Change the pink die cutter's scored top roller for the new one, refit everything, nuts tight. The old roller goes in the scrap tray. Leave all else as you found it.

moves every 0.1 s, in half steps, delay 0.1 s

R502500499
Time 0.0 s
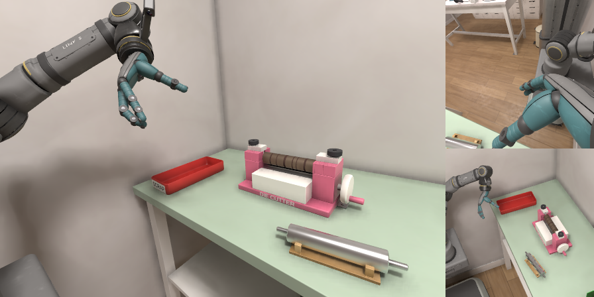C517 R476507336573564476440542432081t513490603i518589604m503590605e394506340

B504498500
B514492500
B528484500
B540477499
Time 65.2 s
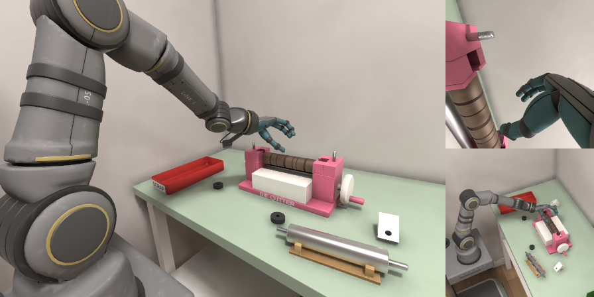C517 R544547389569571485559458569052t513507604i518572605m503572605e461479324

R503564495
R500544500
R500522500
hold
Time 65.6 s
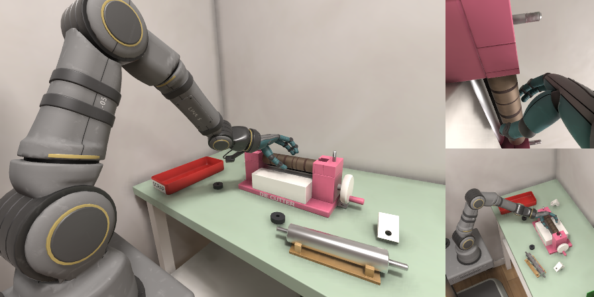C517 R544557388568571483561457567052t513507604i518572605m503572605e463482329

hold
hold
Rt500506500i500494500m500494500
Rt500512500i500489500m500489500
Rt500512500i500488500m500488500
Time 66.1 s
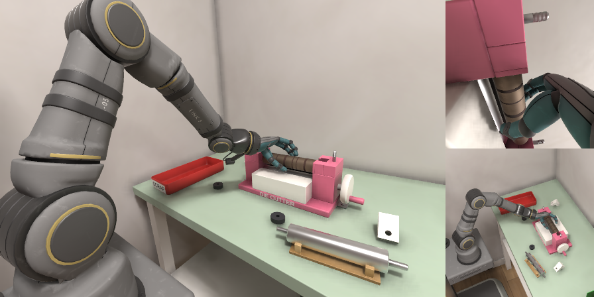C517 R544558388568571483561457567042t513512604i518567605m503567605e463482329

Rt500511500i500488500m500488500
Rt500504500i500491500m500491500
Rt501508498i499495498m500499499
Rt502519495i499490497m500497498
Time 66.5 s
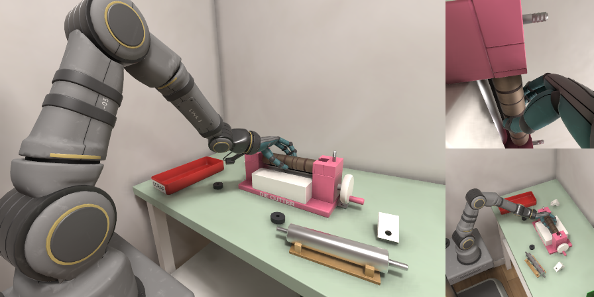C517 R544557388568571483561457567031t512516605i518559606m503560606e463482329

Rt503526492i499486495m500494497
R500488500
R500468500t502526492i500482495m501490497
R500446500
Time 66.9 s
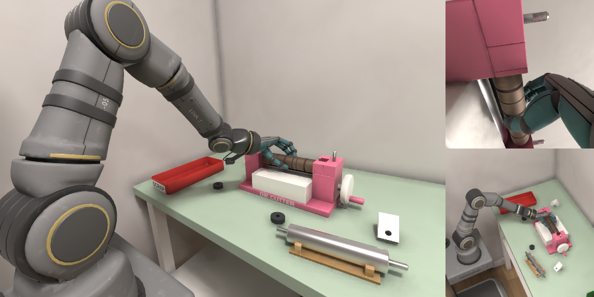C517 R544556388568571483561458567030t514518604i518560605m503560605e463481328

R500428500
R491408503501486497500
R475386508503466495500
R449380517503446491500
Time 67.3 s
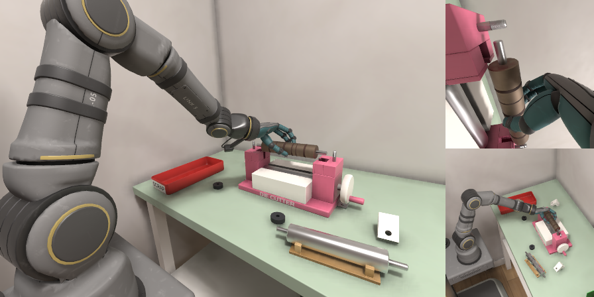C517 R543543389570571488556457571030t514517605i519559605m504560605e458477320

R417392530502434487500
R390422543499430484500
R370456552494430481500
R361482559492434482500
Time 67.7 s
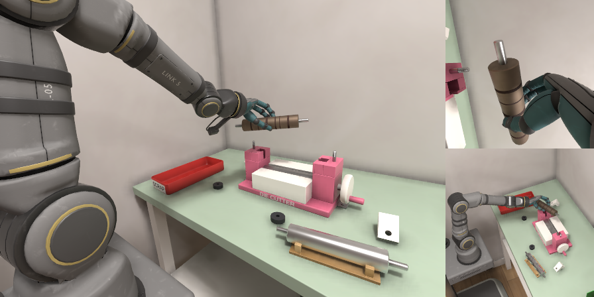C517 R527528396575564516521454586030t513517605i519559605m504560605e450474305

R358496562489434480500
R359504564485436482500
R359512564480436484500
R362528561474436485500
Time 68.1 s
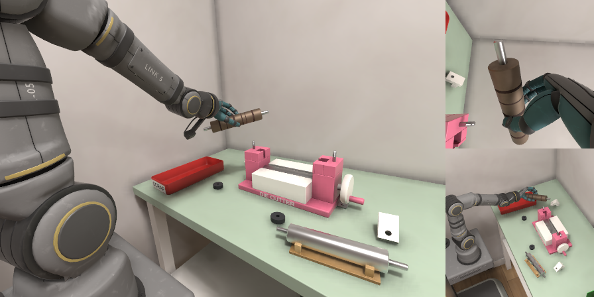C517 R503528407571558539482461590030t514517605i519559605m504560605e448474301

R368550559470436487500
R381576554466440488500
R394598550464446493500
R406614546463450497500
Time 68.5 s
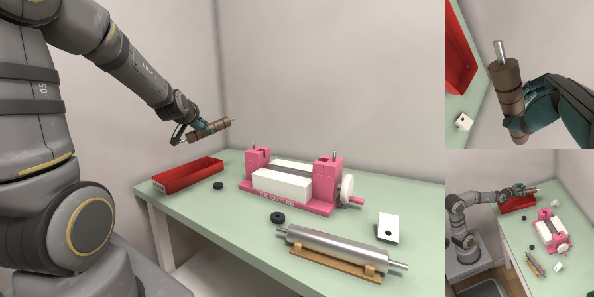C517 R482539417560562551449480584030t514517605i519559605m504560605e450474307

R411622542461454503500
R422622537462462506500
R436612530463474510500
R456598521472486509500
